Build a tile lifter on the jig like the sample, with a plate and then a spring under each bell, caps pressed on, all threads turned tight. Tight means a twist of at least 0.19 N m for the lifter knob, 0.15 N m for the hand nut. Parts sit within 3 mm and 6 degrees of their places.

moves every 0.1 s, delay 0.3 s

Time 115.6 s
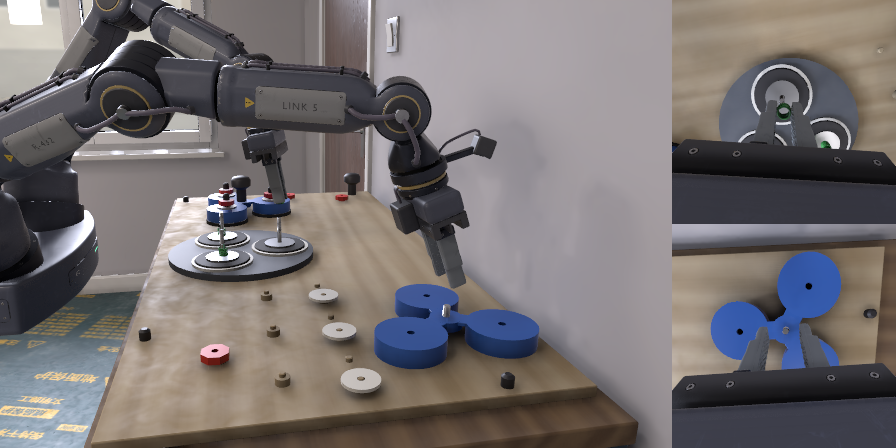C514 R539557420533594508525500403035e441496419 L474549502520598498492500400016e398459533

hold
hold
R498497501 L499499501
R498497502 L499499502
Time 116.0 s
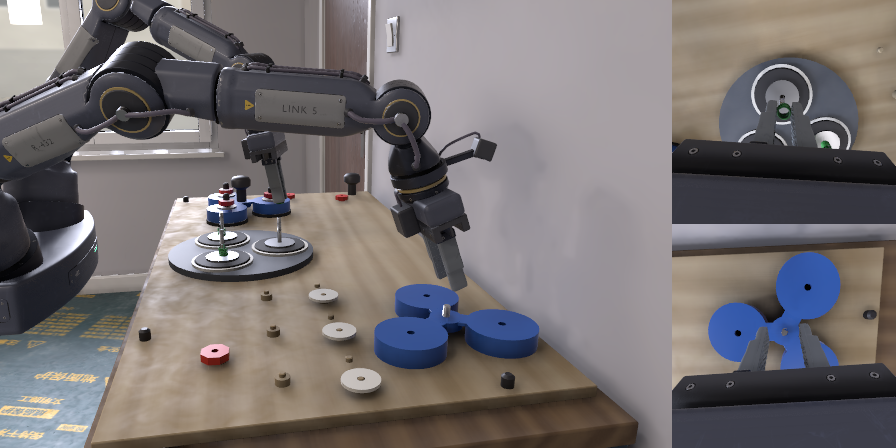C514 R539557420533594508525500403035e441496419 L474549502520598498492500400016e398459533

hold
hold
hold
L498503501
L498507501
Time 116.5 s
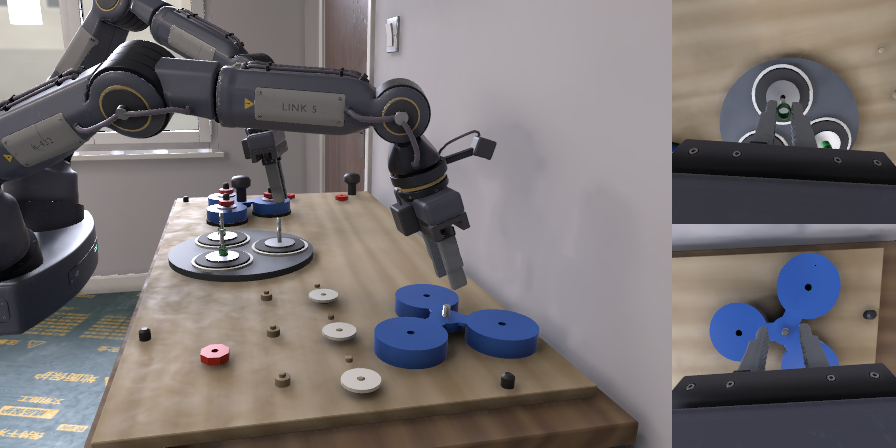C514 R539557420533594508525500403035e441496420 L474549503520598498492500400016e398459533

L498510501
L497510501
L497509502
L498507502
L499506501
